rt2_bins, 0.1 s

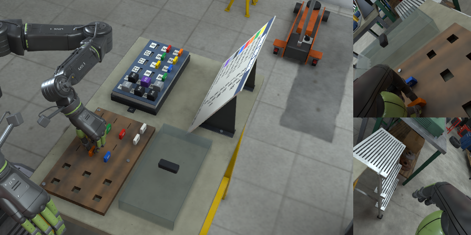R 597 -273 282, 0 0 -100, 100 0 0, 96, tips 15 -12 123, 21 106 124, 4 106 125, -13 107 122, -28 104 102. L 467 97 24, 0 0 -100, -100 -7 0, 0, tips 15 -37 125, 16 -58 126, 6 -43 74, -10 -40 66, -21 -39 59. Camera 1019 -614 1138, -26 63 -73, 89 45 7

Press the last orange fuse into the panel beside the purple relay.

0 128 128 128 128 128 128 0 128 128 128 128 128 128 128 128 128 128 128 128 128 128 128 128 128 128 128 128 128 253 128 125 127 129 131 126 128 128 128 128 128 126 128 128 128
